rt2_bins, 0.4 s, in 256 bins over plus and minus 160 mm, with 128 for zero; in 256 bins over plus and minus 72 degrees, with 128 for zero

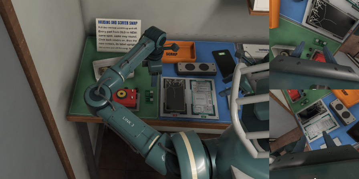R 349 -29 136, 30 51 -81, 86 -51 -1, 57. L 489 208 84, 0 1 -100, -100 6 0, 63. Base. Camera -308 417 1010, 62 -11 -77, -17 -98 0

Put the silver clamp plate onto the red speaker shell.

0 128 128 128 128 128 128 123 149 60 124 128 128 124 109 128 128 128
